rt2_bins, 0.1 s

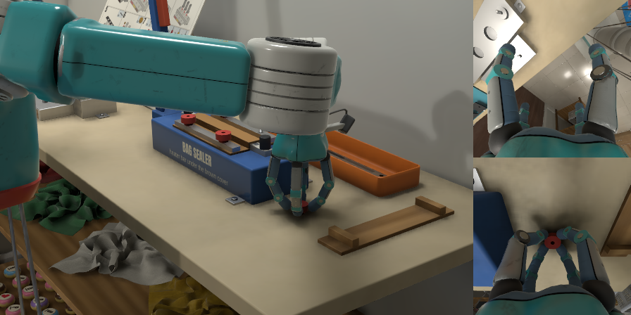R 464 -311 17, -1 1 -100, -77 -64 0, 23, tips 0 -18 124, 19 0 124, 0 18 124, -17 0 124. L 339 336 190, 0 0 -100, 0 -100 0, 126, tips 0 73 123, 73 0 123, 0 -73 123, -73 0 123. Camera -275 -1090 495, 58 73 -35, 78 -63 -2

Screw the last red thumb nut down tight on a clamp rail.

0 128 128 129 128 128 128 243 128 130 128 126 128 127 128 125 127 130 128 127 128 128 128 128 128 128 0 128 128 128 128 128 128 128 128 128 128 128 128
